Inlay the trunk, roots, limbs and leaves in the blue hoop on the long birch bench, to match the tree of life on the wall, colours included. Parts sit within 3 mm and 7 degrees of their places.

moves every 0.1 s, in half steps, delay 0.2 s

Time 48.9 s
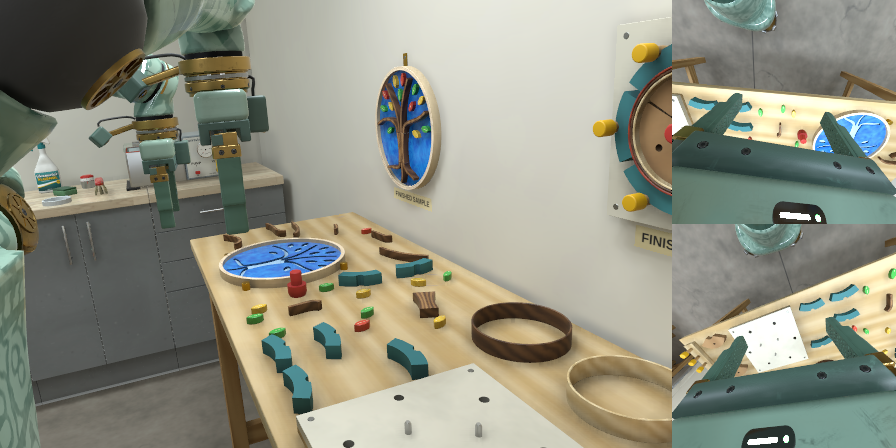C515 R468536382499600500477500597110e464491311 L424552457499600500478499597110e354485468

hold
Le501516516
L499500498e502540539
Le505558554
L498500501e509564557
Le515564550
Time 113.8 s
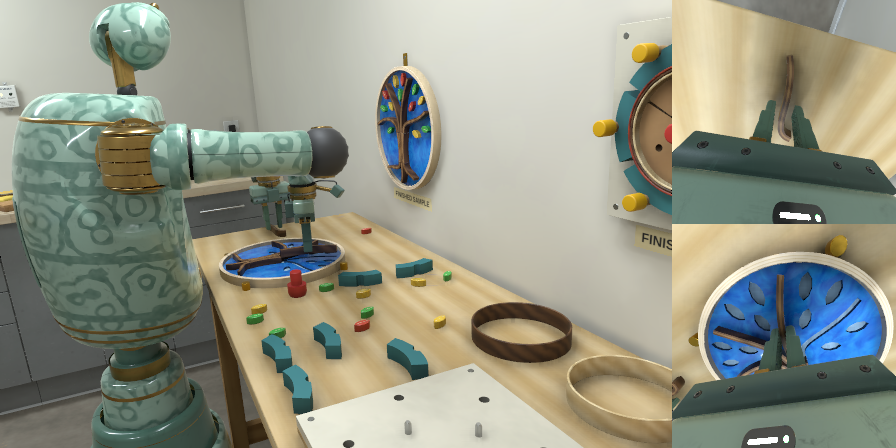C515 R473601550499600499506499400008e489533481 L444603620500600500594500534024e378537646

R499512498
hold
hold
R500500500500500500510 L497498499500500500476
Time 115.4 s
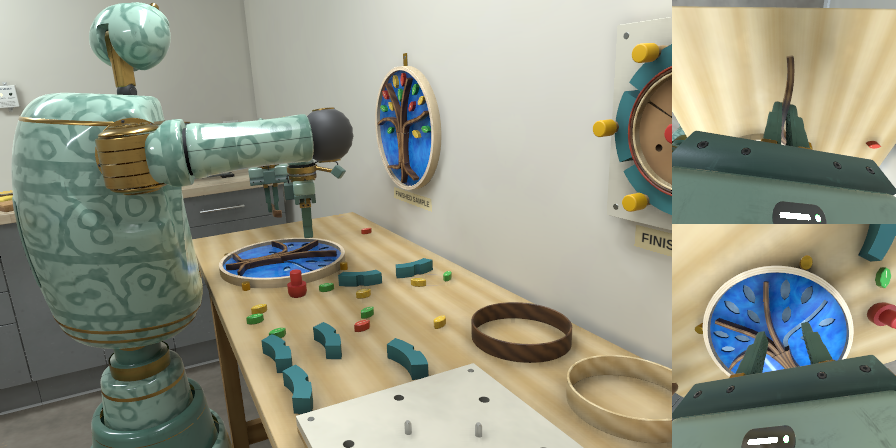C515 R476587539499600500511500401048e493523469 L446587610500600501600500500008e384533646

R527500404498486501500 L525500418500582500500
R527500404498488501500 L523500417500582500500
R527500404497488499500 L522500418500582500500
R528500406499486498500 L522500418498582501500
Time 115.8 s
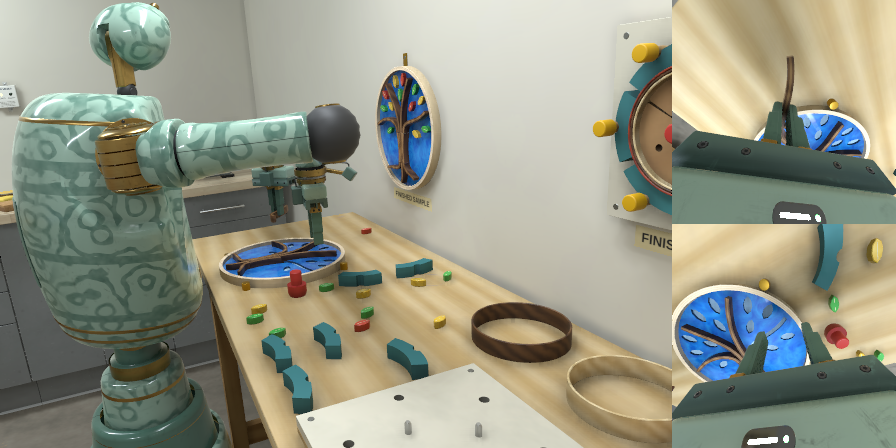C515 R481587519499600500520500402048e493521449 L451587593500600501583500444008e399536642

R528500406500486500500 L522500418498582501500
R528500406498488501500 L523498417500582500500
R527500404498488501500 L523498417499582498500
R527498404497486499500 L522500418499584498500e564530445
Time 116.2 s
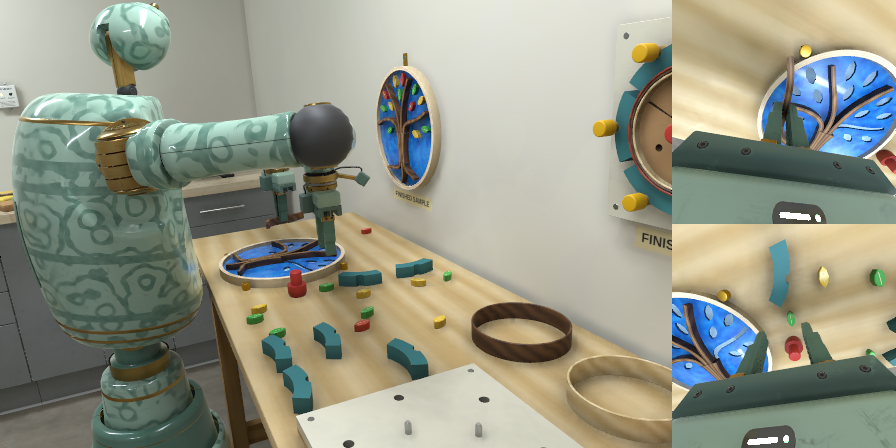C515 R487587500499600500529501404048e489520428 L456587576500600501537501407008e414540633

R526498406497486499500 L523500419500584500500e561532440
R527498407500488500500 L523500419500582500500
R528500406500488500500 L523498419499582498500
R527504404498488501500 L520504419499582498500
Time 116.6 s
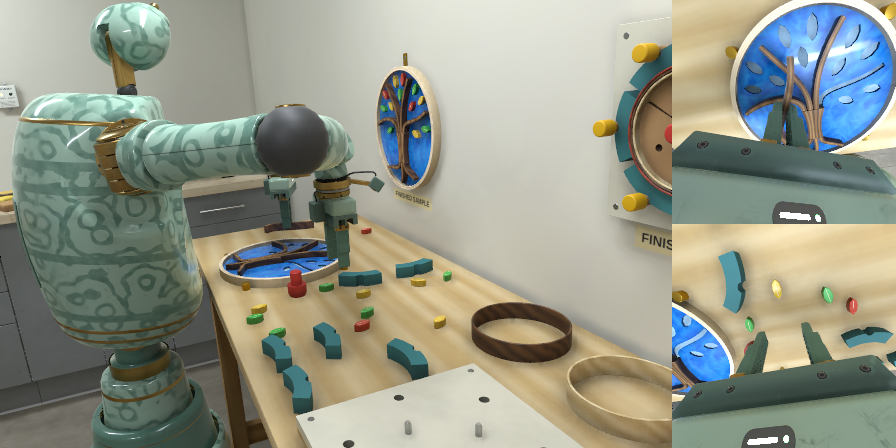C515 R493587480499600500539501408048e479519410 L461587560500600501477501403008e427545621

R527510407497488499500 L520510419500580500500
R525524416499488498500 L519522427500574500500e532544426
R521542431500490500500 L516534441500560500500e514556435
R514548452498494501500 L512538461499542498500e500554454
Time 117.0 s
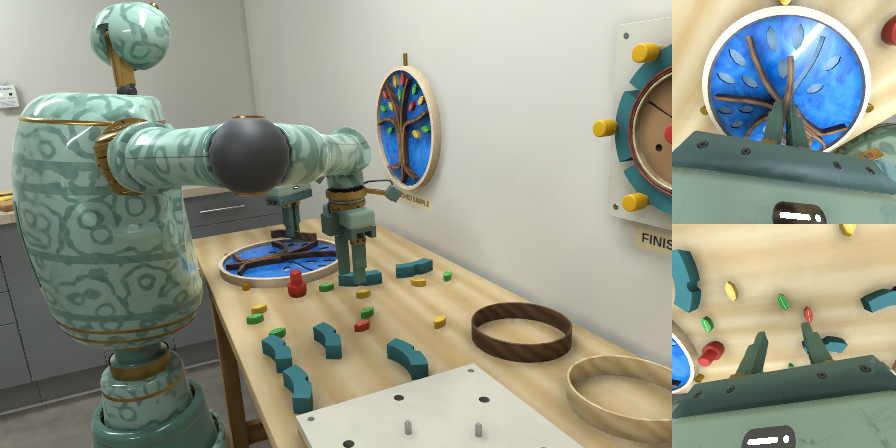C515 R498589461499600500547501412048e468522397 L466589543500600501428501431008e436552606

R506540477 L505534479499522498500
R503526493499498498500 L501524494
R499512498 L498510501500502500500
L498502501
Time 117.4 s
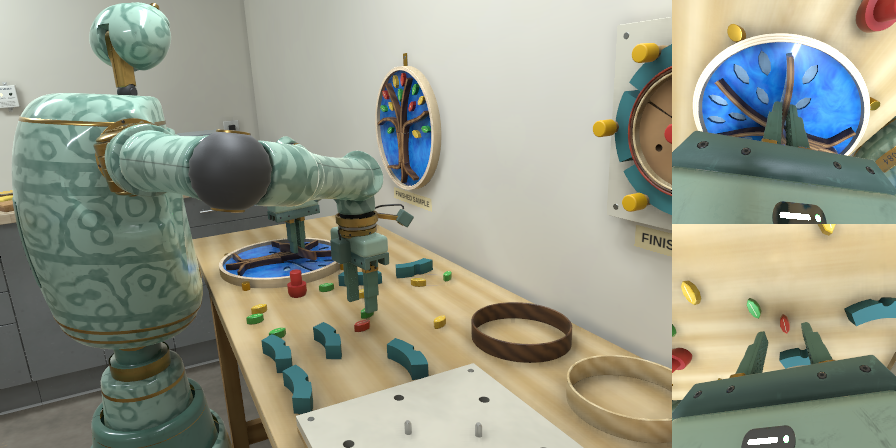C515 R500598455498600499549500413048e465524395 L468596538500600501415501447008e436560599

hold
hold
hold
hold
R500500500
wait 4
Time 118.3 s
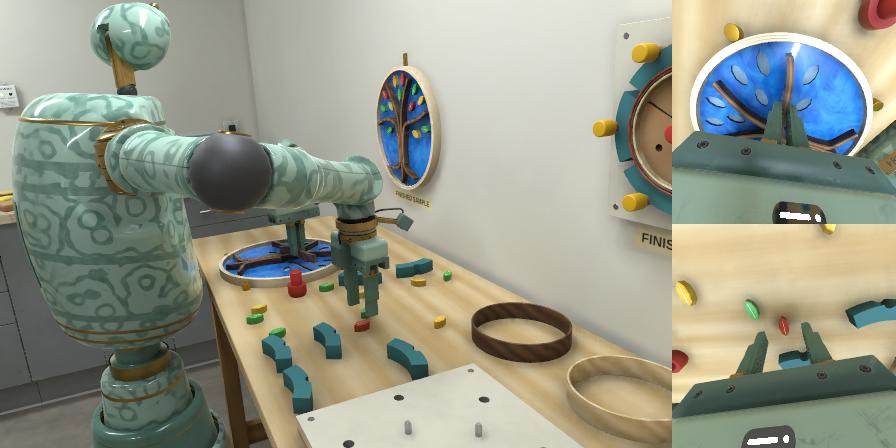C515 R500598455499600499550500413048e465525395 L467597538500600501415501447008e436561599

R497508499500502500482 L503502498
R494518499 L505506497
R496524498500502500500 L503510498
R497522499 L500514500
R498518501 L497518499499500498500
R498516501 L496518501
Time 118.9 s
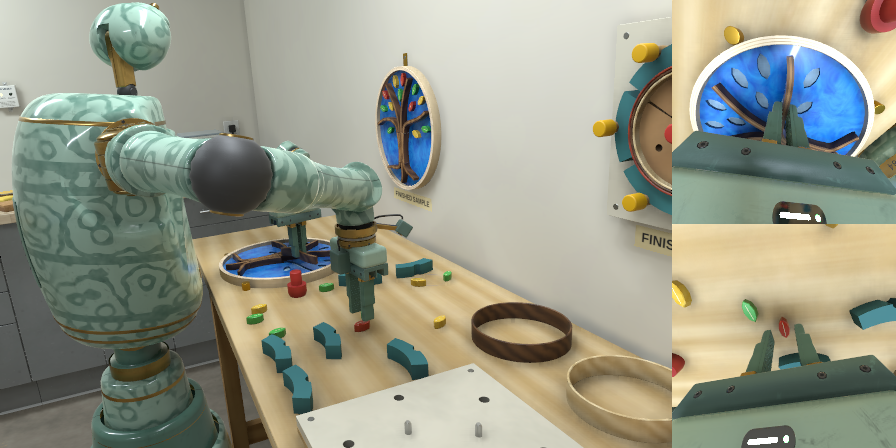C515 R500602454498600499548500413030e466526395 L468598537500600501415500447008e435562598

R500512500 L496520501
R500510500 L497520502
L498514501
hold
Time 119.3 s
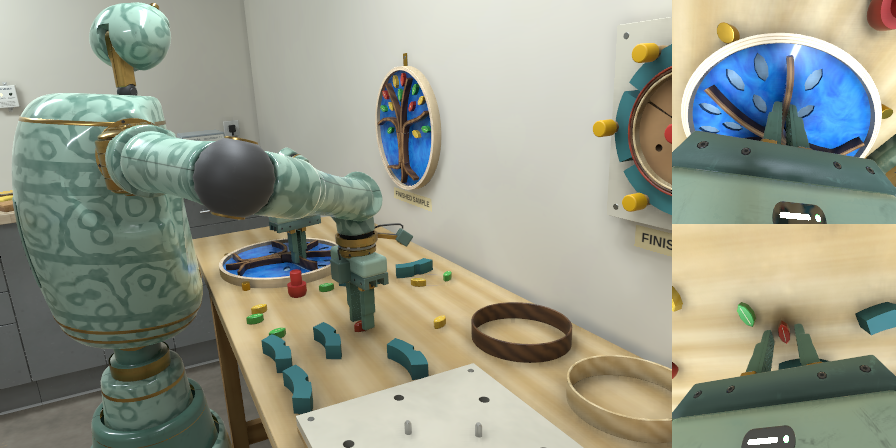C515 R500605454499600499548500412030e466527396 L468603537501600500415501447008e433566598

hold
L500500500
hold
hold
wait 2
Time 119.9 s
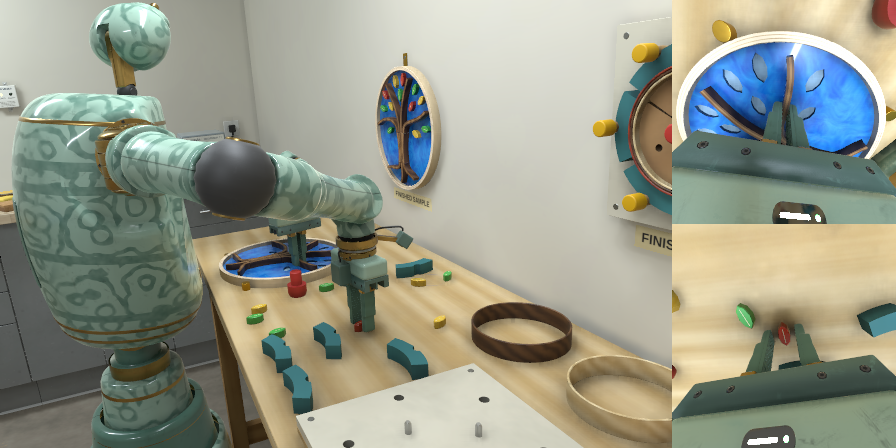C515 R500606454499600500548500413030e466527396 L468603537501600500415501447008e433566598

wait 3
R498500501500500500470 L500500500500500500510
L500500500500500500506
hold
hold
R499500498
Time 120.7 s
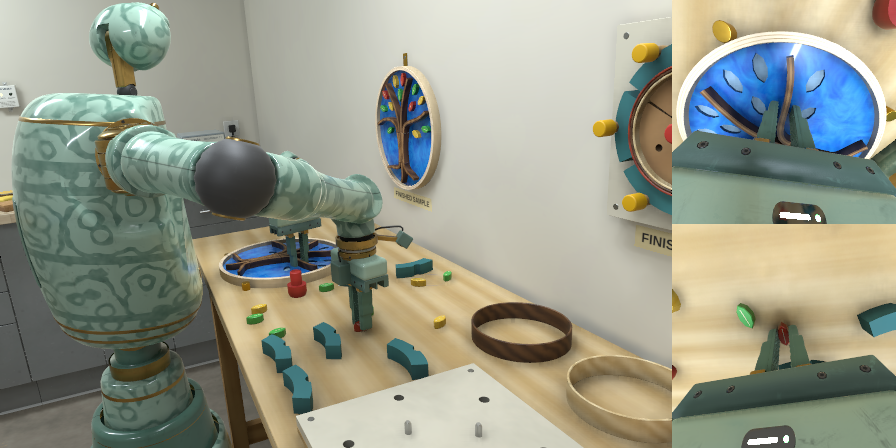C515 R500606454499600499548500412015e466527396 L468603537501600500415501447014e433566598

L497482499
L497456499
R500482500 L502436503500494500500
R500452500 L506426508500484500534
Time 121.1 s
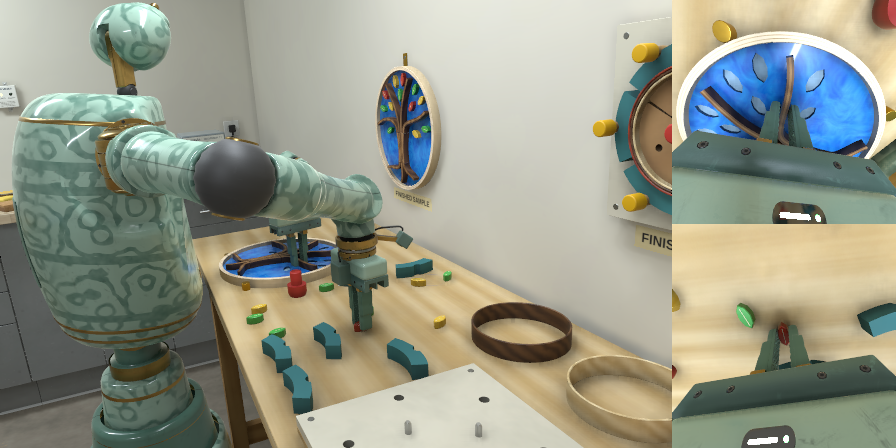C515 R500606454498600500548500413015e466527396 L468601537501600500415501447014e435563599

R497430507500502500500 L511436517500466500500
R492420517500506500500 L516454528500446500500
R485432539500510500500 L522478536500430500500e499466527
R480454564500518500500 L525490541499420498500e493476526
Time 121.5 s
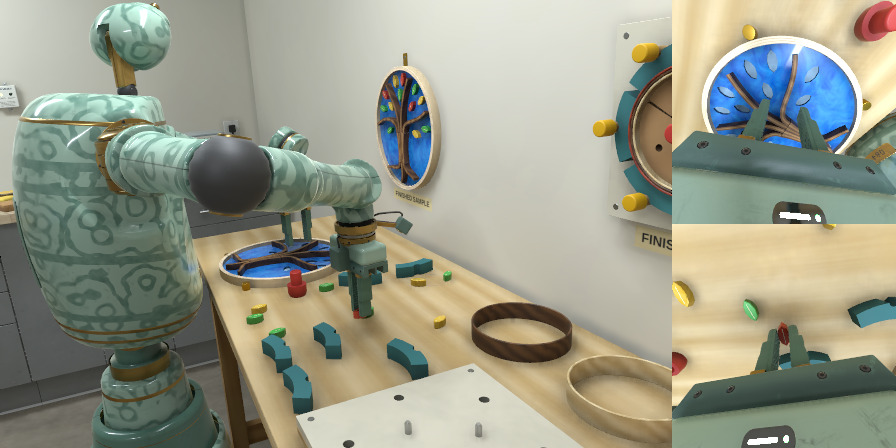C515 R499595455499600500547500412015e465524395 L469588540501600500426501433048e439549603

R475476582500522500500 L526498543499416498500e492478527
R472490591500526500500 L526500543499416498500e491476526
R470498595500526500500 L525500541499416498500e491478523
R471500597500526500500 L526498543501416497500e491478523
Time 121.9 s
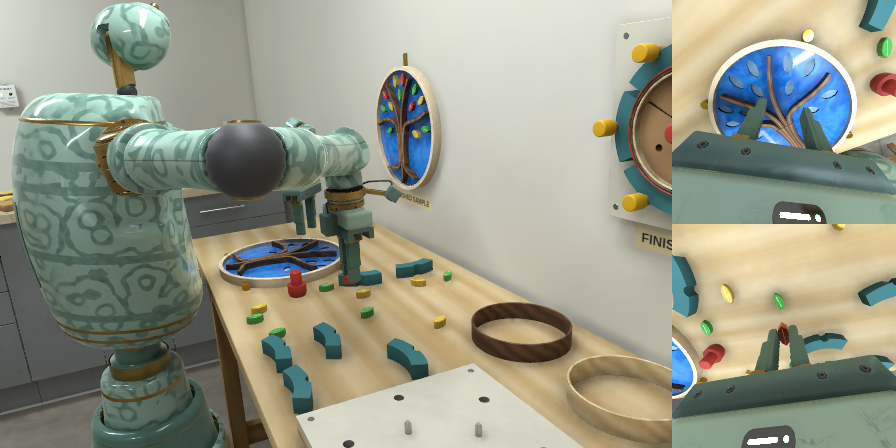C515 R495587469499600499535500407015e474521403 L475586548502600500474501403048e437544609

R470502595501526502500 L526498543501416497500
R471500597503528501500 L526500543499416498500
R471498597503528501500 L526498543498416497500
R468500596502528499500 L526498543498416497500
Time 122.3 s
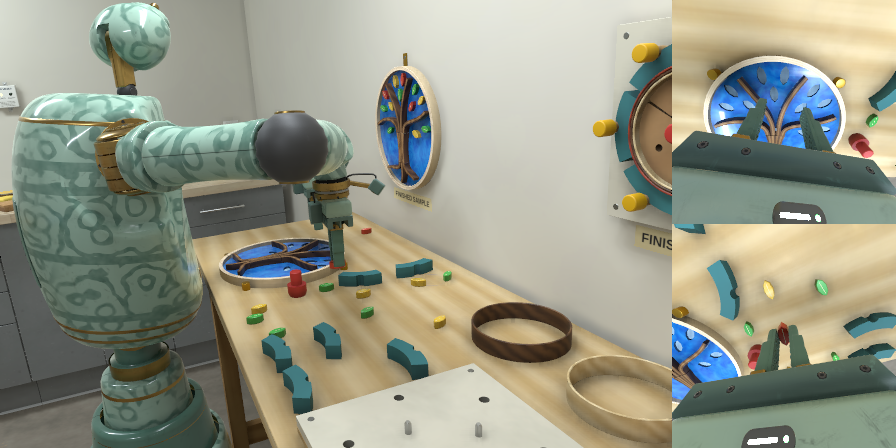C515 R490587489498600499517499401015e485522420 L480586557503600502534501406048e436539613

R470500595502526499500e531504592 L526498543498416497500
R470500595500526500500 L525500541499418498500
R470498595500528500500 L525498541498416497500
R468498596502528499500 L526500543498416497500
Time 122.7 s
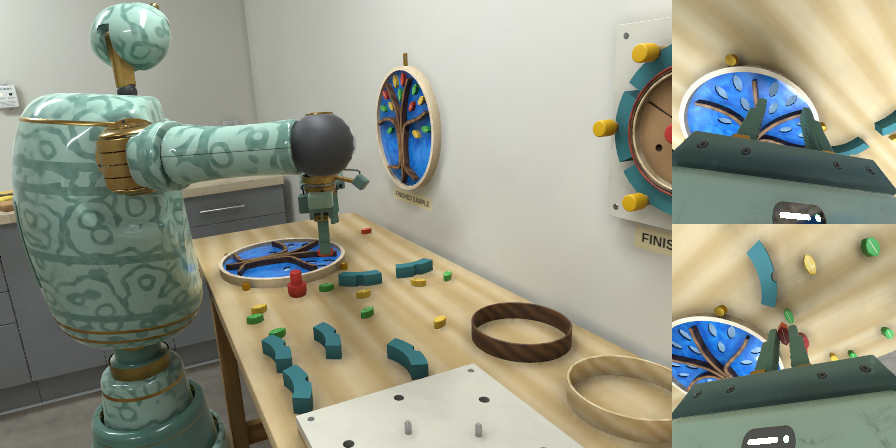C515 R484587509499600499497499400015e492523441 L486586566504600502582498442048e434535616

R470504595503526501500 L526498543498416497500
R470514592501526502500 L525498541498416497500
R474530583500524500500 L525498541497416495500
R478546568502520499500 L526500543497416495500
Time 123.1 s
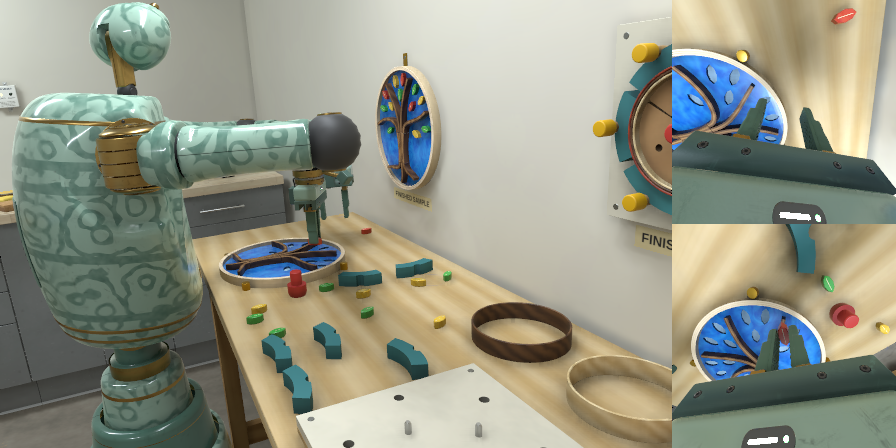C515 R478588528499600499478498402015e494526462 L492586575504600502600496499048e433531618

R487550545502512499500 L526498543497416495500
R494544523502506499500 L527498540498416497500
R499528506 L527498540495416496500
L525498541495416496500
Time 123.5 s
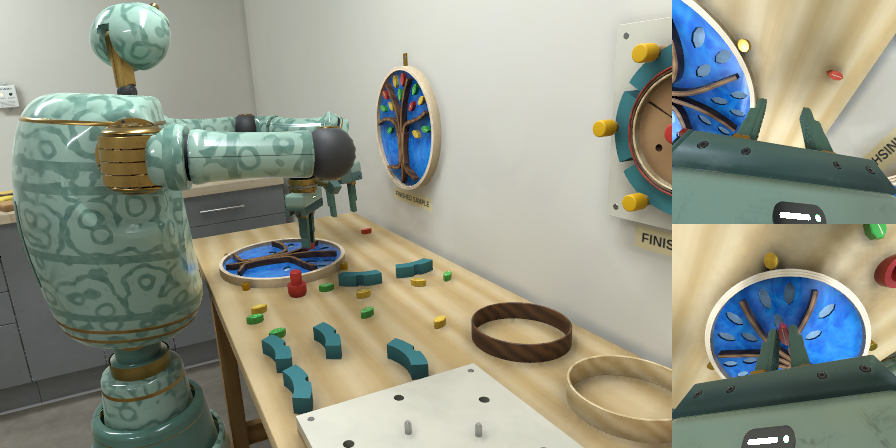C515 R474597541499600499466498406015e491533473 L497586584506600503582493557048e433528619

L523498542497416495500
R500500500 L525500541497418495500
L527502540496418493500
L527510540494418494500
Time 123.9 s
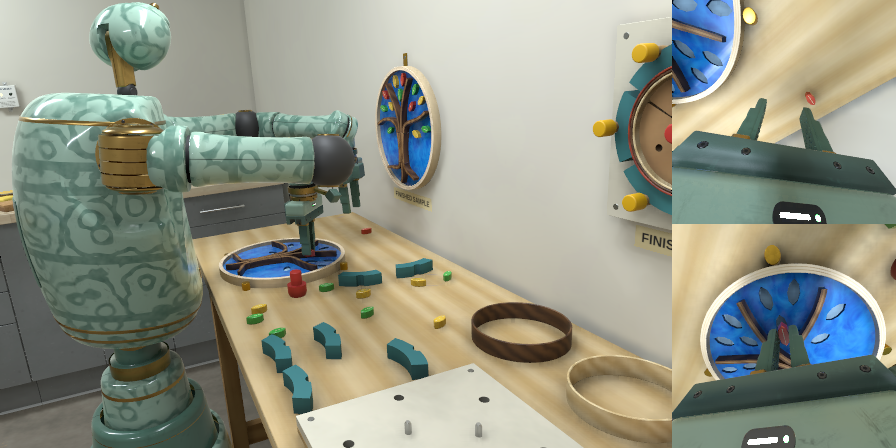C515 R474599541499600499466499406015e491534473 L503586592507600504534494594048e434526618

L522522536495426496500
L517538529497438495500
L512542521498460497500
L505534511499480498500
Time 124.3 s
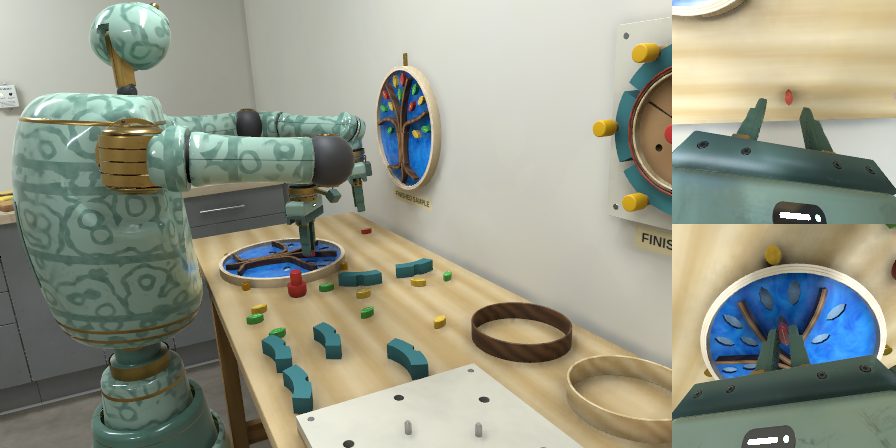C515 R474600542499600499466499406015e491534473 L508589600507600504479498598048e435528616

L501520502
L500508500
L499502498
L499500498500500500500
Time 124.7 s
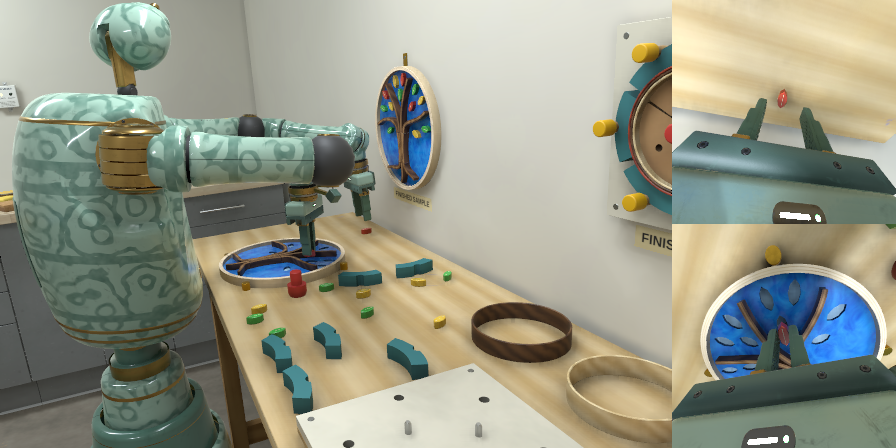C515 R474600542499600499466499406015e491534473 L510595602508600505466498594048e436530615

hold
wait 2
R503506501500502500500 L503518501498500501482
R506514501 L506536501497498502500
R504518499 L506540501
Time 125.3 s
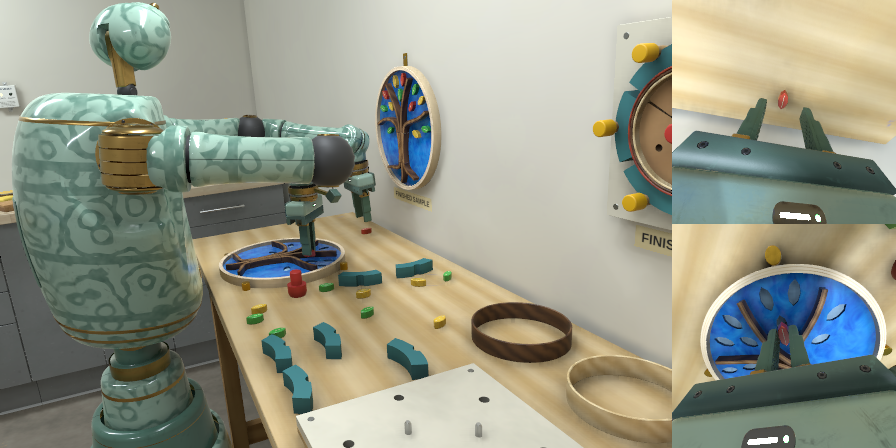C515 R474600542499600499466499406015e491535473 L510596602508600505466498594048e436531614

R502518499 L504530499
R499514498 L501520502
R498512501502500499500 L500514500
R500508500
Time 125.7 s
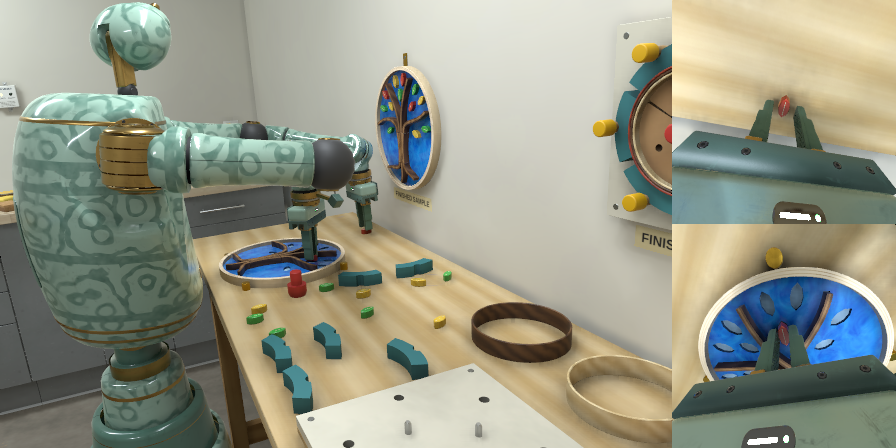C515 R475603542499600499465499406015e491537473 L511603602507600503465499594030e437536612

hold
hold
R500500500 L500500500
hold
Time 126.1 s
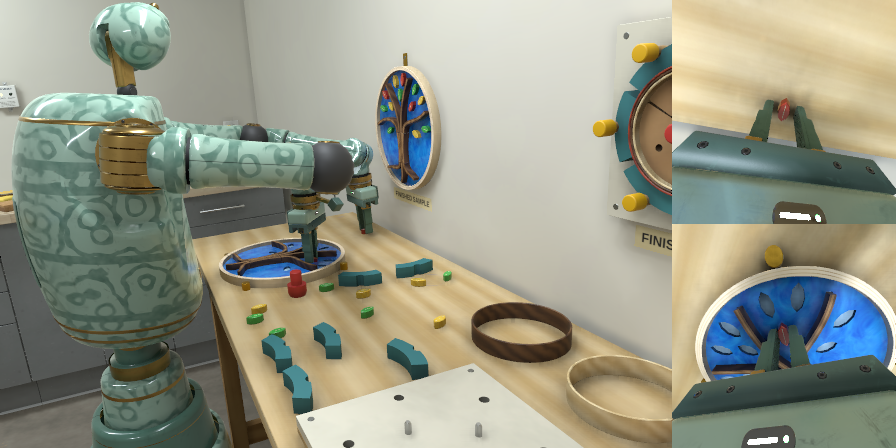C515 R475604542499600500465500406015e491537472 L511605602507600503465499594030e437536611

hold
hold
R499500498500500500510 L499498498500500500470
R499500498500500500506
hold
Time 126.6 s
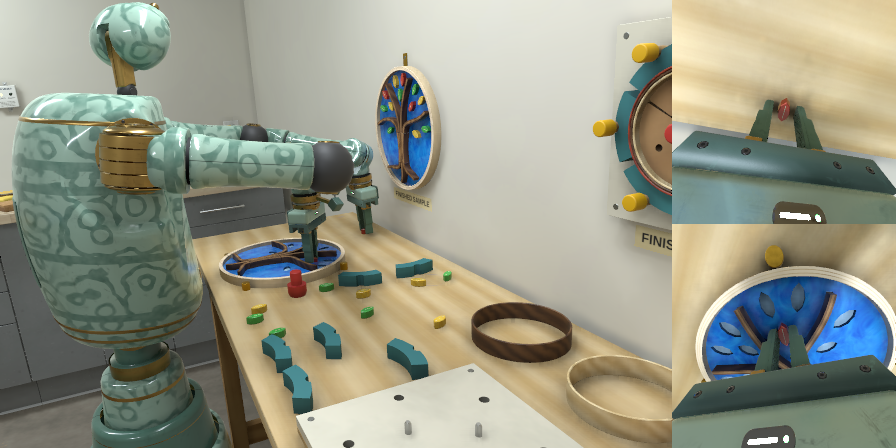C515 R475604542499600500465499406015e491537473 L511605602507600503465499594022e437536611

hold
hold
hold
R498486501 L498486501
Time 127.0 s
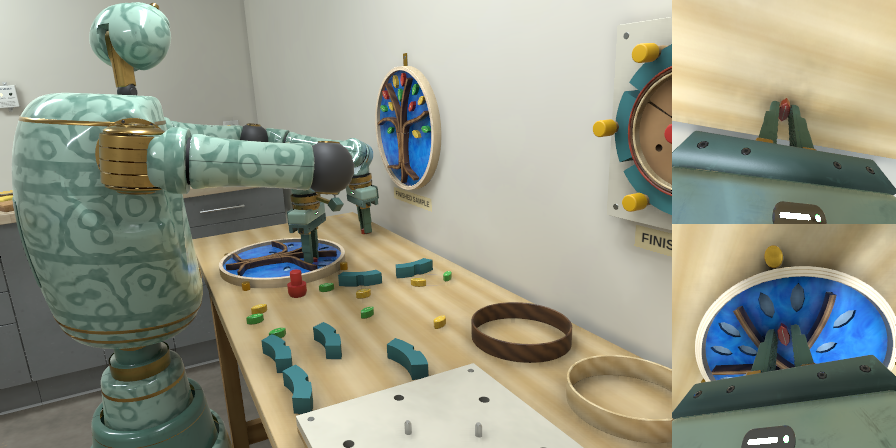C515 R475604542499600500465499406021e491538472 L511605602507600503465499594015e437536611

R499458498 L494458499
R501432494500498500500 L493430497500502500500
R505416482500490500500 L489414495500506500500
R514418464500478500527 L483416492501514502500
R529436439500460500500 L468432488501524502500
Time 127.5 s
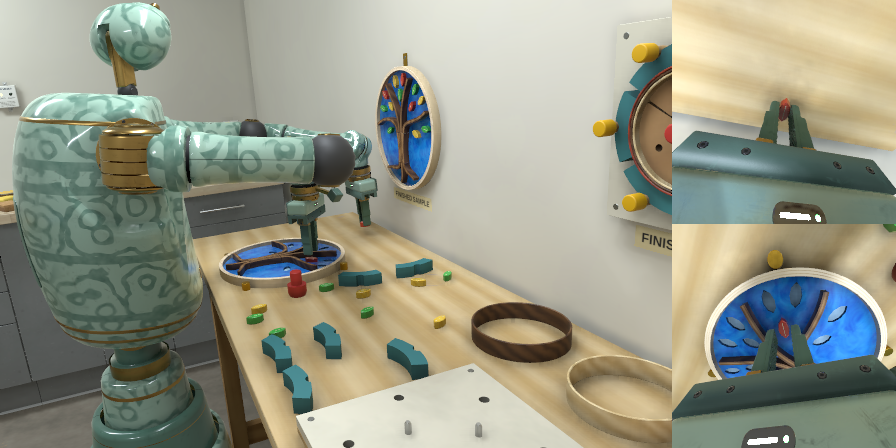C515 R475595541499600500466500406021e492530470 L510595602507600503466499594015e436530615

R541462417498446501500 L456454484499532503500
R545484402498438501500 L449478481498534501500
R547494398498434501500 L454494482498532501500
R545500402497436499500 L467500486501522502500
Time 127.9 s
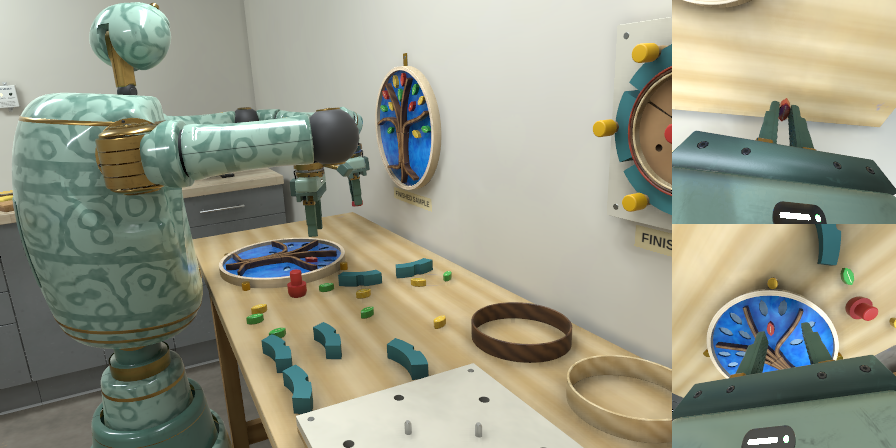C515 R482583527499600500496500400048e494521454 L503583600507600502483499599015e430524622

R541500417499446498500 L480500492501514502500
R527500441500462500500
R515498466498478501500
hold
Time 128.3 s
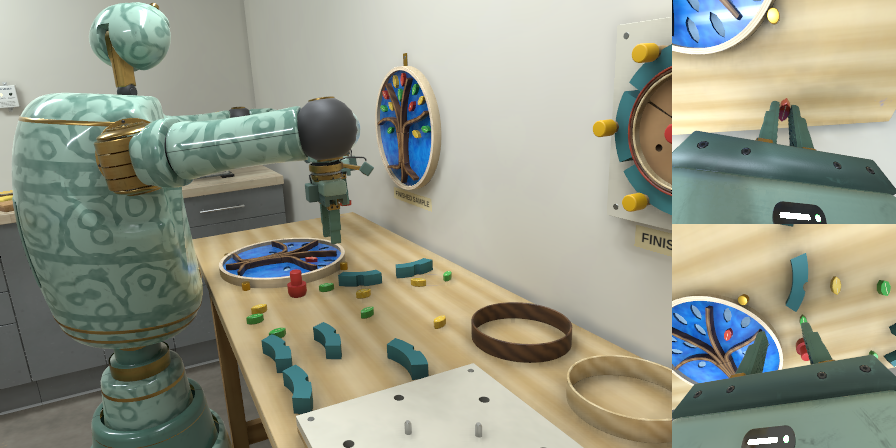C515 R491583509499600500537500407048e491518436 L497582597507600502498498600015e427525625

R502500496
R499500498500500500500
hold
hold
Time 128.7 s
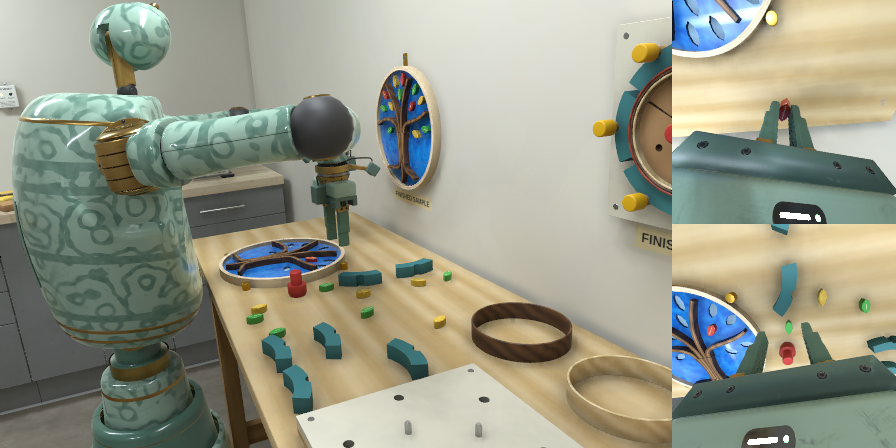C515 R492583506499600499543500410048e491518435 L497583597507600501498499600015e427525625

B500499501
B498494503
B496486507
B494477512
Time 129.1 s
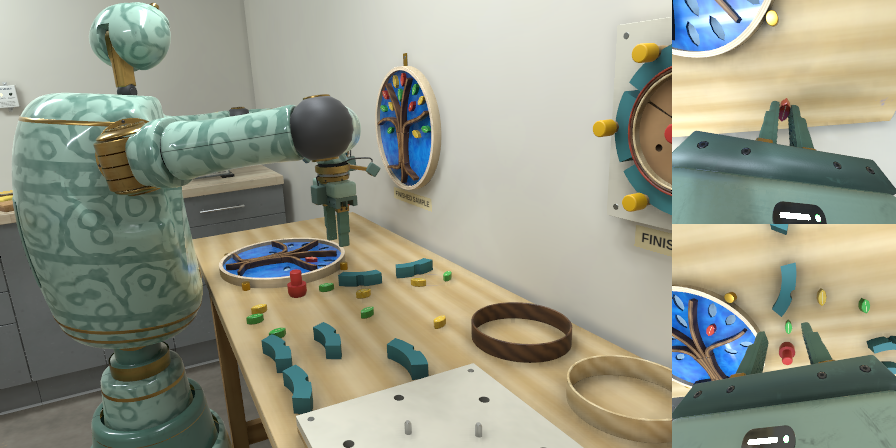C515 R492583506499600499543500410048e491518434 L497583597507600501498499600015e427525624

B493469517
B491462520
B490456523
B489452525
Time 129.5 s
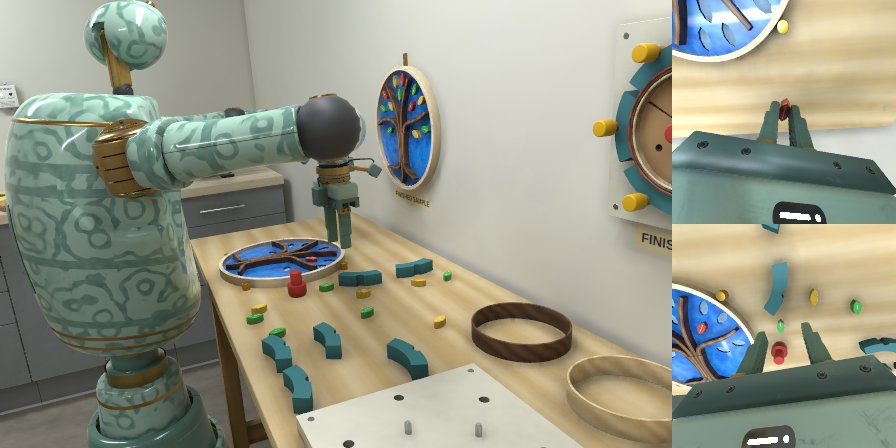C515 R493583499499600499547500412048e496518427 L495583591507600502494499600015e423525614

B488449527
B487446529
B487446529
B488447528
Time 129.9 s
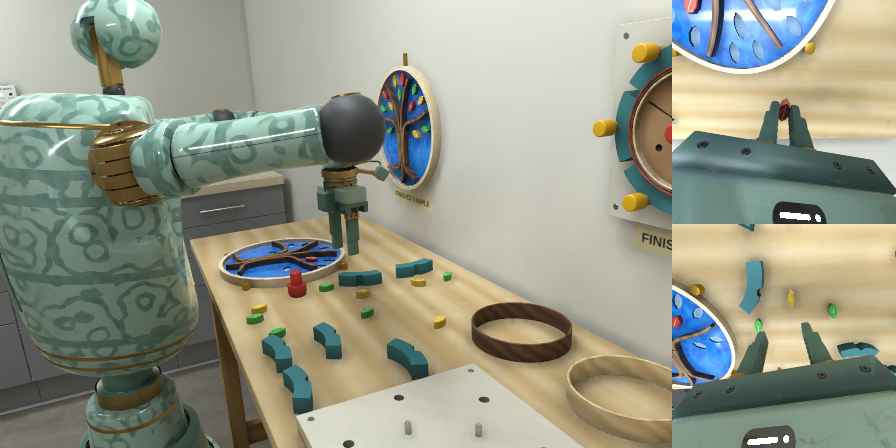C515 R496583487499600499553500415048e505518415 L491583579507600502487499599015e418525596

B489450526
B489454524
B490459522
B492466519
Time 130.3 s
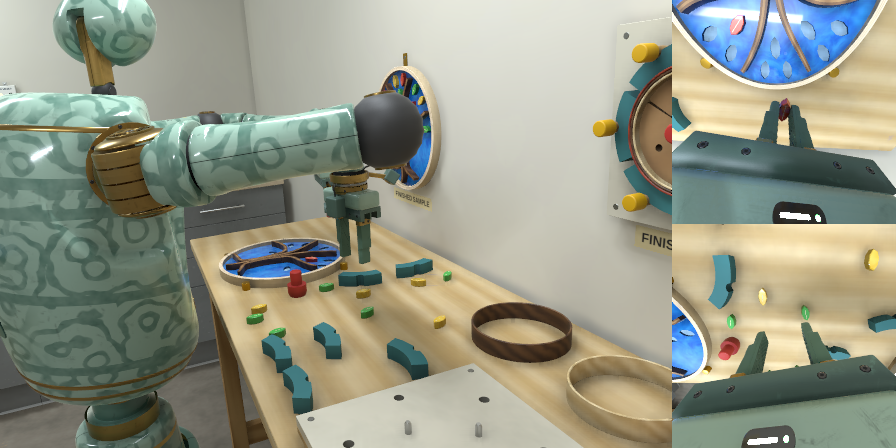C515 R501583474499600499560500420048e514518404 L488583565506600503479499598015e414525577

B494473515
R499500503 B495481510
B497489505
hold
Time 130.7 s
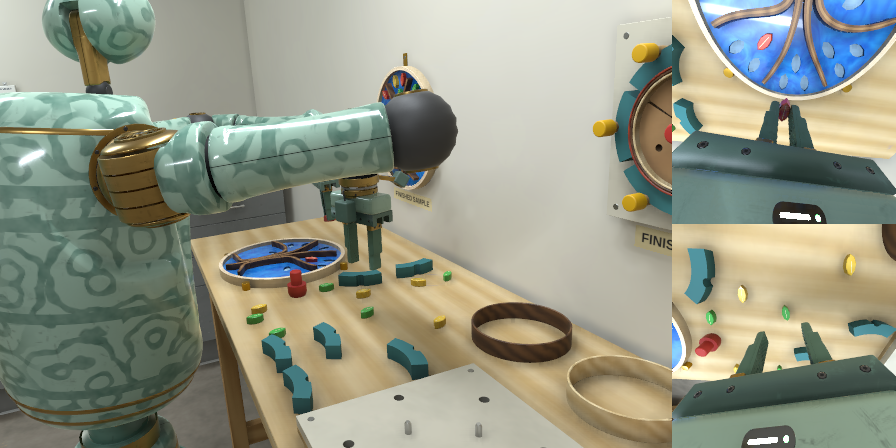C515 R504583467499600499564500423048e520518398 L487583557506600503474498596015e413525566

hold
hold
hold
hold
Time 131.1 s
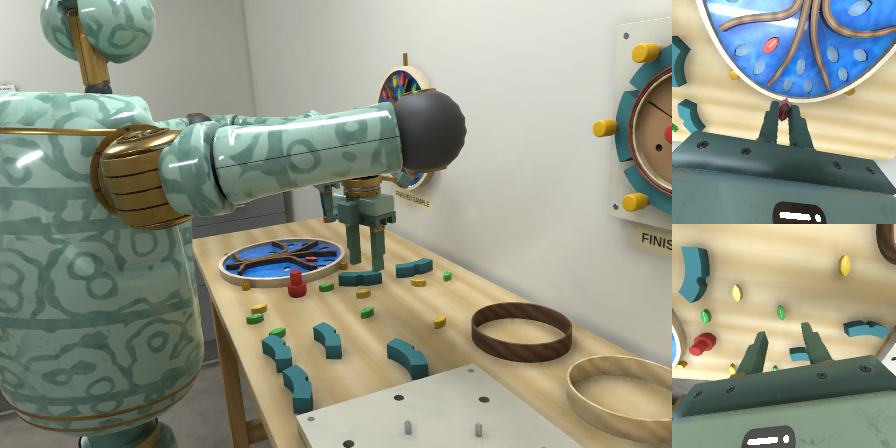C515 R504583466499600499564500423048e521518397 L487583556506600503473499596015e413525566

hold
hold
R497514499 L498514501
R497532499 L496532501
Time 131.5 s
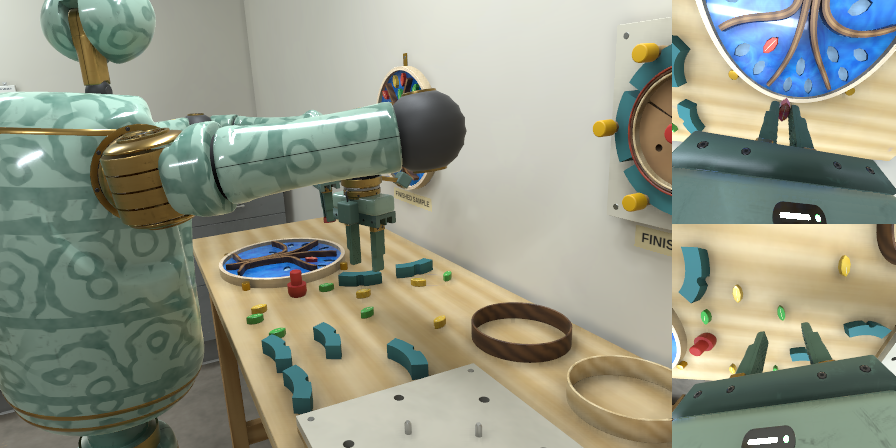C515 R505583466499600499564500423048e521518397 L487583556506600503473499596015e413525566

R496550501 L494554502
R495560503 L493562504
R494554502502502499500 L493556504
R496540501 L495542503497498499500
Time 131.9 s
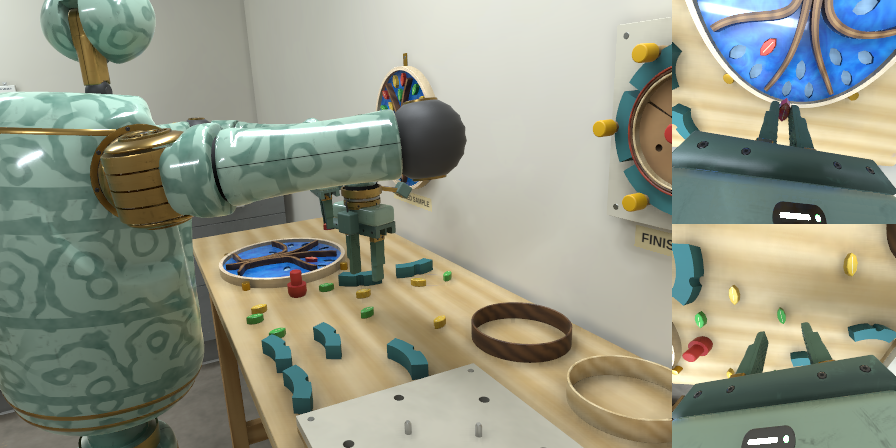C515 R504591466499600498564500423048e521523399 L486591556506600503473499596015e412530566

R497520499 L497522499
R499508498 L499508498500500500500
hold
hold
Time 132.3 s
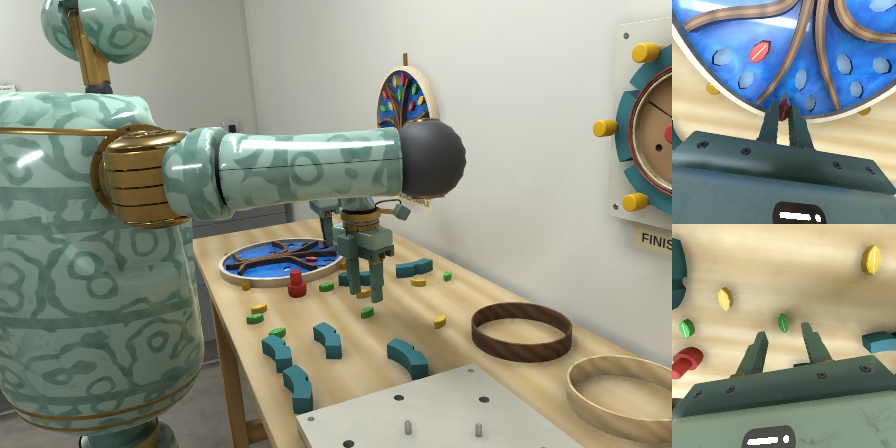C515 R503598467499600499563500423048e521526399 L486598557506600502473500596015e412534566

hold
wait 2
R498512501500500500482 L499508498
R499524503 L497516499
R498530501 L498520501
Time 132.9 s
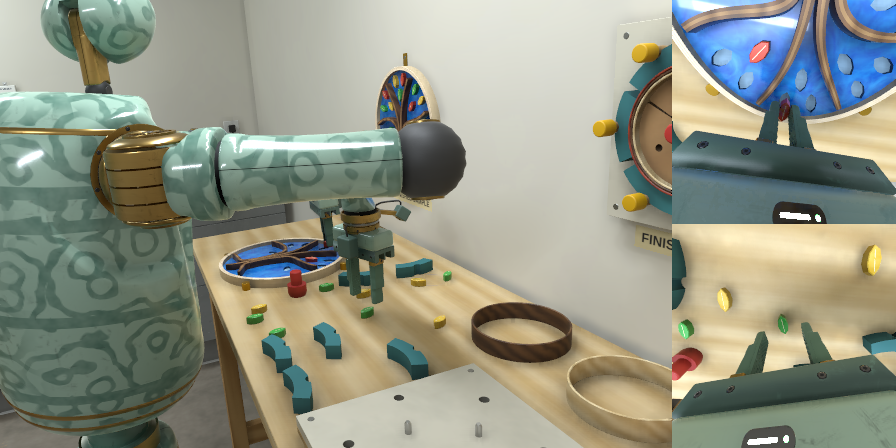C515 R503599467499600499563500423044e521527399 L486599557506600502473499596015e412534565

R500528500 L498516501
R499522498 L499514498
R499514498 L499512498
R500506500500500500500
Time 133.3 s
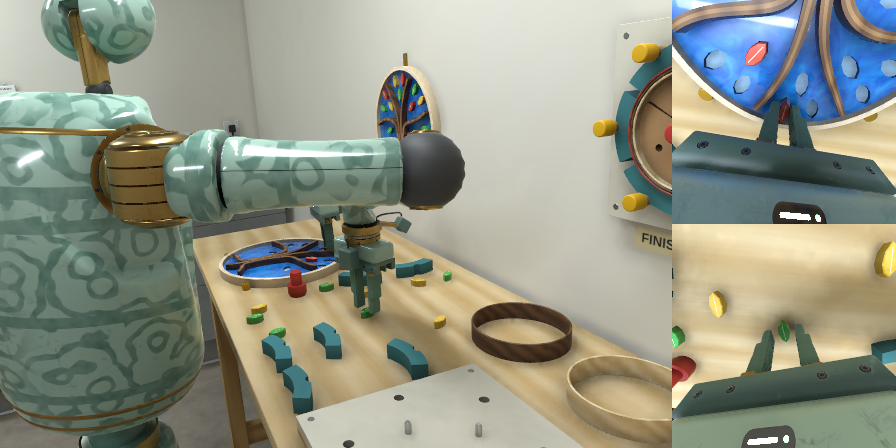C515 R503605467499600499564500423030e521530400 L485603557506600502473499596015e412536565

hold
hold
hold
R499498498500500500470 L499500498500498500510
L499500498500498500506
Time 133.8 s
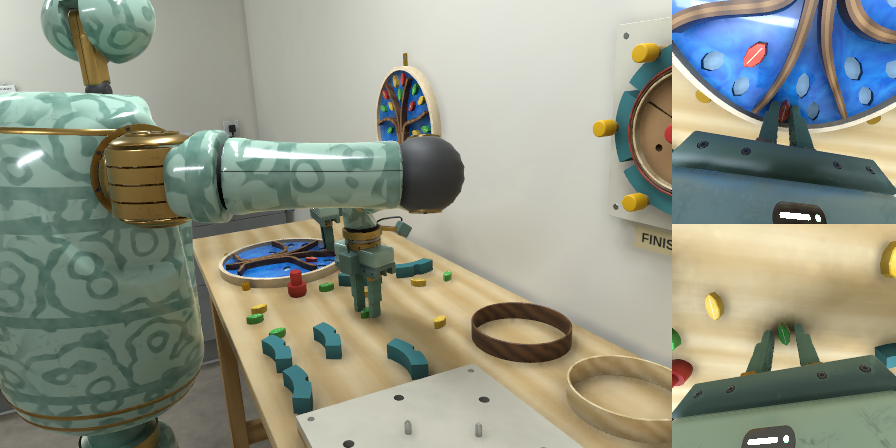C515 R503606467499600499564500423030e521531400 L485603557506600502473499596015e412536565

hold
hold
R498484501 L498484501
R498454501 L500456500
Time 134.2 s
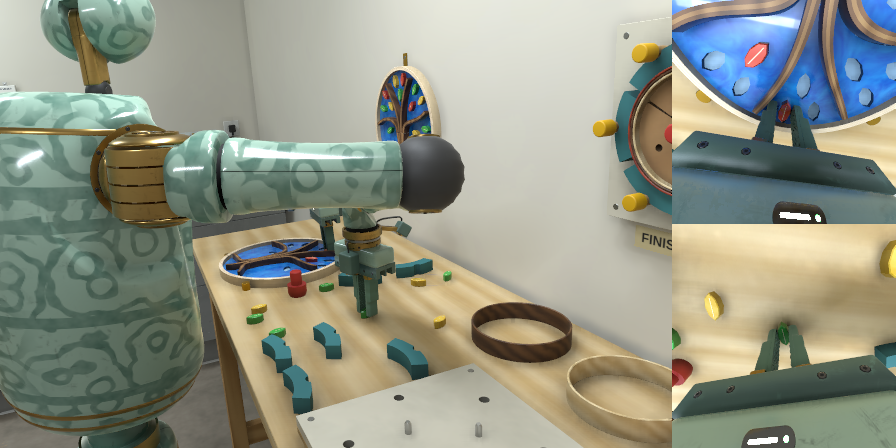C515 R503606467499600499564500423015e521530400 L485603557506600502472499596021e412536565

R494430506500496500500 L498430504
R485420517500488500500 L491418511
R470430542500474500500 L478426525501498502527
R453452570500460500500 L465450541499496503500
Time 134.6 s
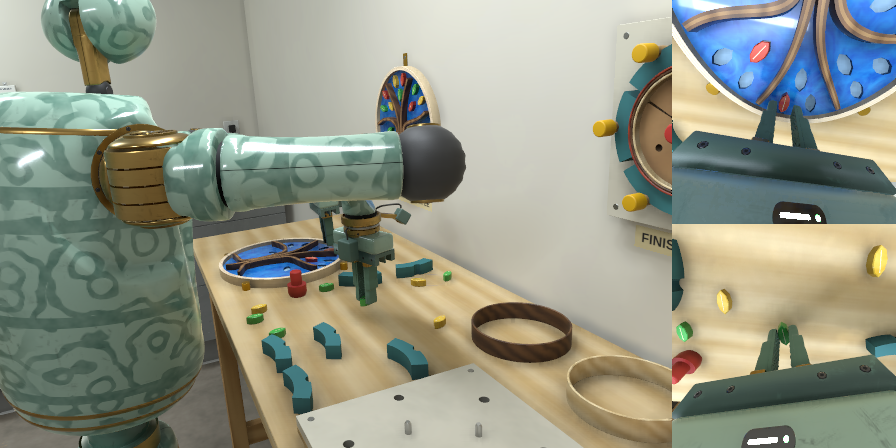C515 R503596468499600499565500424015e521524401 L485594557506600503472499596021e410530567

R440474593500448500500 L454474553498496504500
R432488606500440500500 L448490562498496504500
R428496611500436500500 L446496563499494506500
R428498611501436502500 L445498561499494506500
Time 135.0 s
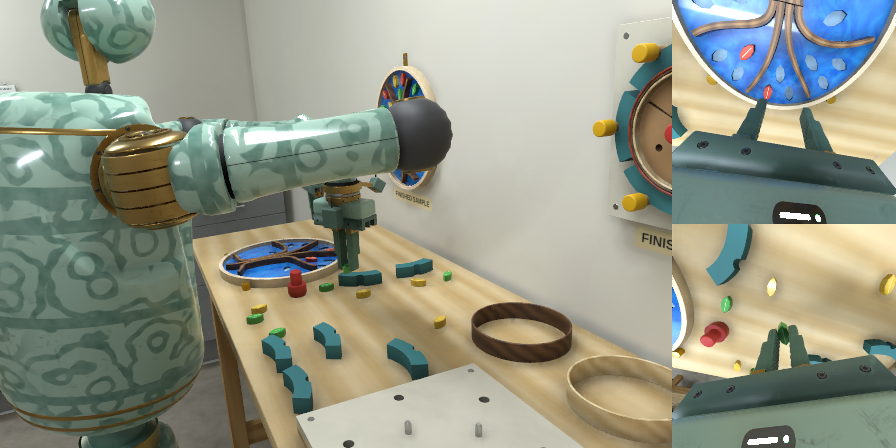C515 R493587483499600499585500448015e518519421 L477585566504600502470499595048e402526571

R429504610503436501500 L446498560498494504500
R431514612503436501500 L450500558499494503500
R436530601502442499500 L459500547499496503500
R448546583502452499500 L472500531499498503500
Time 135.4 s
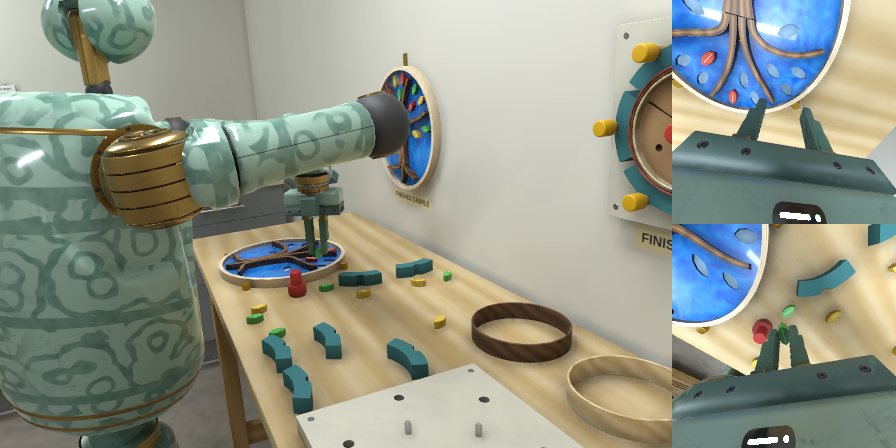C515 R479587506499600498600501491015e505519445 L466584579502600501466500594048e393526573

R465552555503468501500 L486498514
R483546528503482501500 L493498504
R495532511
R499516503
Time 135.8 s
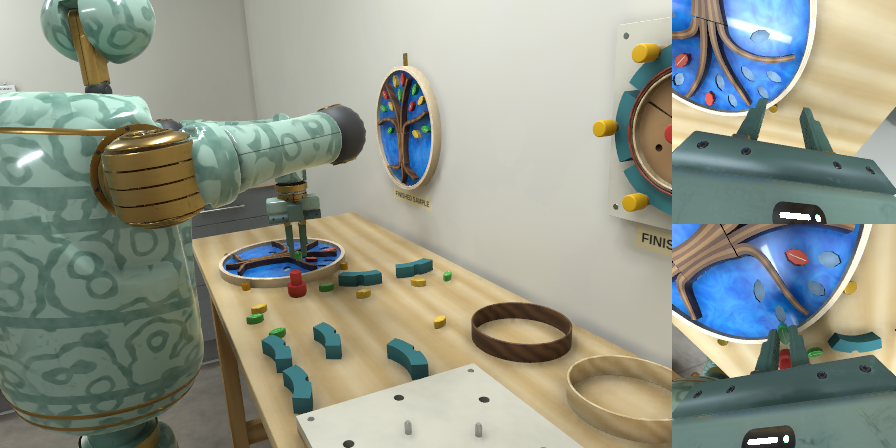C515 R469596522500600498598501521015e494525458 L461584585500600500464500593048e390526574

hold
hold
hold
hold
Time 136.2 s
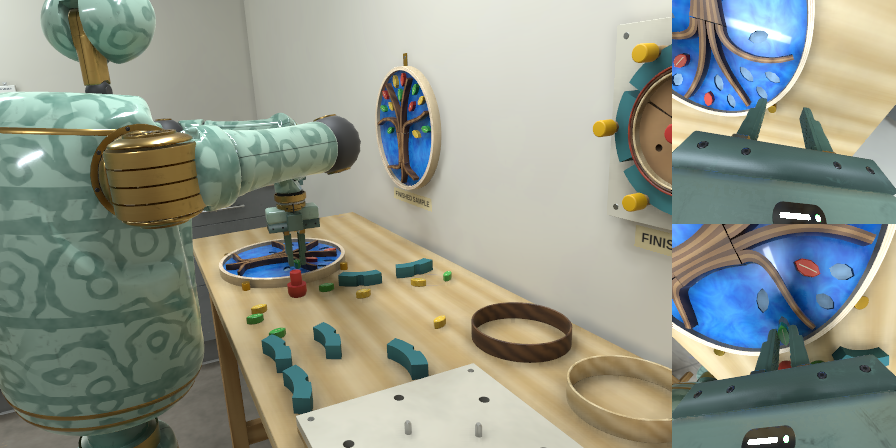C515 R469599523500600499597500523015e494526458 L461584585500600501464500593048e390526574

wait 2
R500508500
R500516500
R500520500
R500518500
R500514500
R499512498
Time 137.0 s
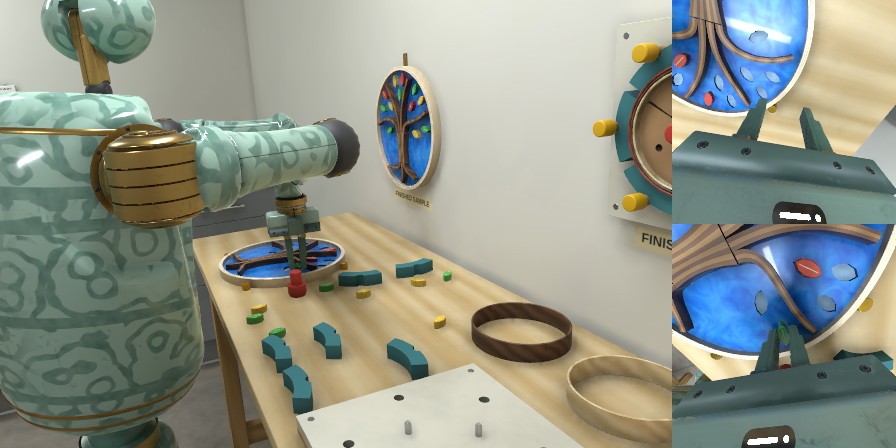C515 R469603523500600499597501523015e493529459 L461584585500600501464500593048e390526574

hold
hold
R500502500500500500510
R500502500500500500506
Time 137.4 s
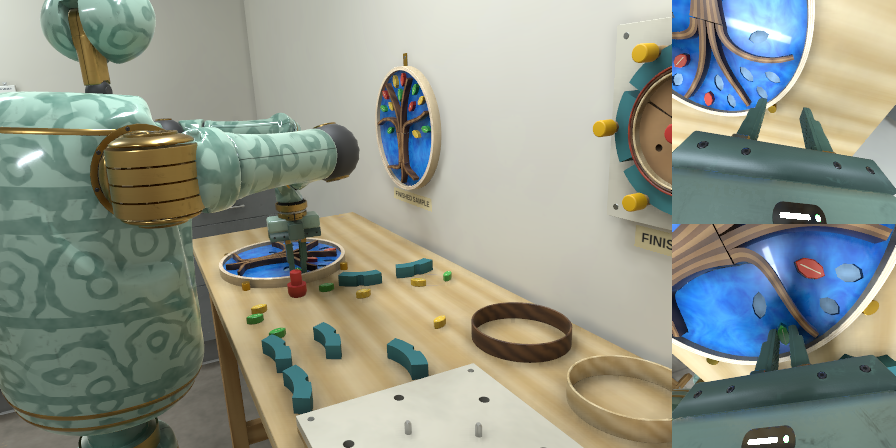C515 R469604523500600499597500523015e493529459 L461584585500600501464500593048e390526574

R499502498
hold
R499496498 L501498497
R499470498 L507500486
